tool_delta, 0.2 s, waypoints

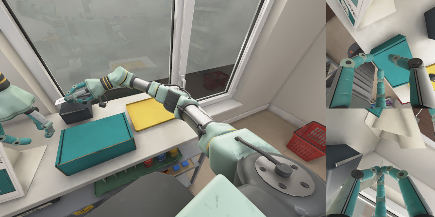R -398 314 429, -88 21 -42, -19 -98 -9, 0, tips 0 -8 146, 6 4 146, -6 3 146. L -363 291 228, 0 100 0, -43 0 90, 39, tips 0 28 146, 24 -14 146, -24 -14 147. Base. Camera 1287, 0 65 76, 100 0 0

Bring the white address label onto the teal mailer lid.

R551500471496501513500t500508496i491494494m510495494 L500500500500500499501t500500500i500500500m500500500 B500500500
